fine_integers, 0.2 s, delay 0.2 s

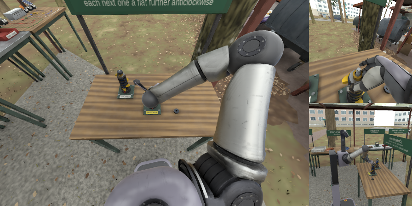R 506 -71 180, 58 31 -75, 47 -88 0, 45, tips 12 2 106, 15 79 107, 4 41 83, -8 34 55. Base. Head -11 57. Camera 120 -15 628, 54 -10 -84, -19 -98 0
50560,-7067,17975,-27058,-6789,-10129,4470,1250,237,10558,1514,7868,10661,421,4066,8288,-842,3400,5519,0,0,0,-1921,9876

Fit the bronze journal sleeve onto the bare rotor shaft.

50595,-7055,17953,-27055,-6790,-10129,8060,1251,-1047,10343,1959,8861,10446,516,9075,10542,-840,3400,5530,-5,17,1,-1937,9864
